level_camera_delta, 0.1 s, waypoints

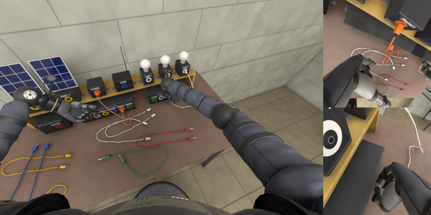R 46 628 557, -40 89 22, 90 34 27, 0, tips 16 36 105, 18 57 108, 7 45 63, -10 43 56, -22 41 51. L -305 469 335, 97 26 -1, 25 -94 -24, 71, tips 15 12 123, 15 -104 124, 6 -44 74, -10 -40 66, -21 -39 60. Base. Head 0 53. Camera 656, 0 79 61, 100 0 0

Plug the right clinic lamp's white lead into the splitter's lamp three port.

R491498509501499501501t504521487i505479486m500500500r500500500l501500501 L498502503500501500501t500500500i500498500m500500500r500500500l499500500 B500500500 E498500
